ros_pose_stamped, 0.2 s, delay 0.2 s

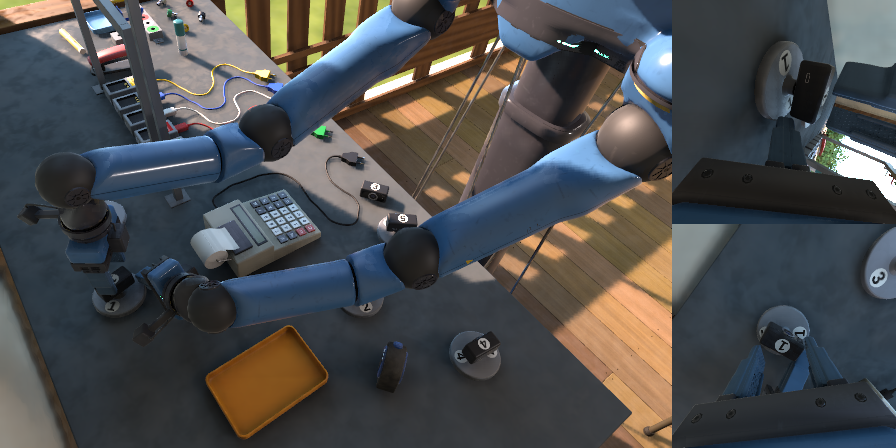R 728 -239 947, 0 0 -100, -60 -80 0, 54. L 679 -234 896, 17 -84 -51, 8 -50 86, 0. Base. Camera 782 315 1678, -46 -43 -78, -76 64 9
right_pose: {position: {x: 0.7282, y: -0.2390, z: 0.9473}, orientation: {x: 0.948, y: -0.317, z: 0.003, w: 0.001}}
right_gripper: {position: 0.0540}
left_pose: {position: {x: 0.6789, y: -0.2336, z: 0.8958}, orientation: {x: 0.865, y: 0.077, z: 0.053, w: 0.493}}
left_gripper: {position: 0.0000}
base: {forward: 0.0000, left: 0.0000, turn_left: 0.000}

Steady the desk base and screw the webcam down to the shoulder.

right_pose: {position: {x: 0.7298, y: -0.2401, z: 0.9207}, orientation: {x: 0.992, y: -0.129, z: 0.001, w: 0.002}}
right_gripper: {position: 0.0140}
left_pose: {position: {x: 0.6783, y: -0.2341, z: 0.8826}, orientation: {x: 0.870, y: 0.082, z: 0.045, w: 0.483}}
left_gripper: {position: 0.0012}
base: {forward: 0.0001, left: 0.0001, turn_left: 0.000}
